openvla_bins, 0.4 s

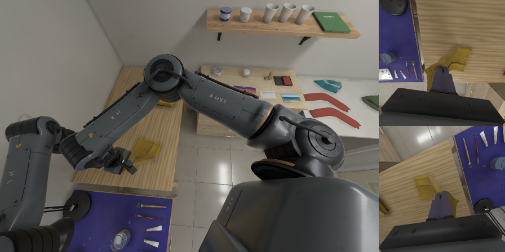R -283 179 590, 0 43 90, -28 87 -41, 3. L -425 140 608, 0 43 90, 28 -87 41, 3. Base. Head -56 65. Camera 949, 0 -43 -90

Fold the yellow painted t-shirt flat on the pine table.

128 118 106 128 128 128 6 128 118 106 128 128 128 6 128 128 128 128 128
